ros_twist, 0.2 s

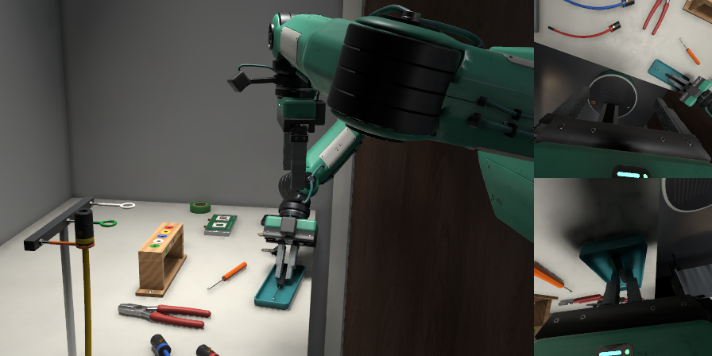R 484 -269 822, 19 61 -77, -95 31 1, 12. L 500 -37 1104, 0 0 -100, 0 -100 0, 110. Camera 607 849 1329, -7 -96 -26, -100 7 2

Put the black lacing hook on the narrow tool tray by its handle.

right_twist: {linear: {x: 0.001, y: -0.003, z: -0.003}, angular: {x: 0.00, y: 0.00, z: 0.00}}
right_gripper: {position: 0.000}
left_twist: {linear: {x: 0.000, y: 0.000, z: 0.000}, angular: {x: 0.00, y: 0.00, z: 0.00}}
left_gripper: {position: 0.110}
